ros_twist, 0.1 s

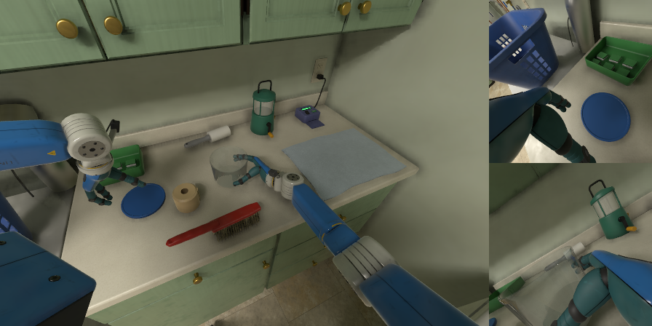R 669 148 34, -16 95 -26, 98 18 7, 96, tips 15 -21 119, 21 110 122, 4 107 125. L 430 414 135, 27 -30 -91, 33 -87 38, 96, tips 15 9 124, 21 -103 125, 4 -103 125. Base. Camera 135 18 589, 71 13 -69, 18 -98 0

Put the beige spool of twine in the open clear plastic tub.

right_twist: {linear: {x: 0.017, y: -0.064, z: -0.001}, angular: {x: 0.00, y: 0.00, z: 0.00}}
right_gripper: {position: 0.096}
right_thumb: {thumb_x: -0.003, thumb_y: -0.005, thumb_z: -0.011}
right_index: {index_x: 0.000, index_y: -0.019, index_z: 0.003}
right_middle: {middle_x: 0.009, middle_y: -0.010, middle_z: -0.006}
left_twist: {linear: {x: 0.046, y: -0.075, z: 0.013}, angular: {x: 0.35, y: -0.01, z: -0.68}}
left_gripper: {position: 0.096}
left_thumb: {thumb_x: 0.000, thumb_y: 0.000, thumb_z: 0.000}
left_index: {index_x: 0.000, index_y: 0.000, index_z: 0.000}
left_middle: {middle_x: 0.000, middle_y: 0.000, middle_z: 0.000}
cmd_vel: {linear: {x: 0.000, y: 0.000}, angular: {z: 0.00}}
